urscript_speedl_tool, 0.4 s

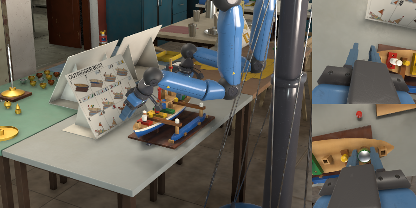R 118 806 2298, -15 99 8, 51 0 86, 32. L -123 758 1921, -50 82 29, 51 0 86, 31. Base. Camera 901, 0 35 94, 100 0 0

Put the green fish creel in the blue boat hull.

speedl(in_tool([-0.001, 0.001, 0.003, -0.01, -0.02, 0.00]), a=5) # right
rq_move(194) # right
speedl(in_tool([0.000, 0.000, 0.000, 0.00, 0.00, 0.00]), a=5) # left
rq_move(172) # left
set_base([0.000, 0.000, 0.000])
